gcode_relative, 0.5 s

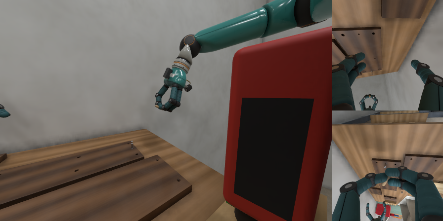R 498 -254 146, 17 39 -90, -98 0 -19, 0, tips 0 -9 130, 12 4 129, -12 7 131. L 599 142 138, 21 -51 -84, 97 3 22, 97, tips 0 59 146, 12 -55 147, -12 -55 147. Base. Camera 173 -52 197, 82 -56 -14, -57 -83 0

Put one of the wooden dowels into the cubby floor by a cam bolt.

T1 G91 G1 X10.2 Y108.3 Z-9.4 A2.4 B-12.1 C15.3 S0.3
T2 G91 G1 X-35.7 Y-75.6 Z-0.6 A9.2 B-20.0 C-27.7 S60.2
T2 M100 (thumb) 0.0 -12.9 -1.5
T2 M100 (index) 0.0 19.7 -16.3
T2 M100 (middle) 0.0 19.7 -16.3
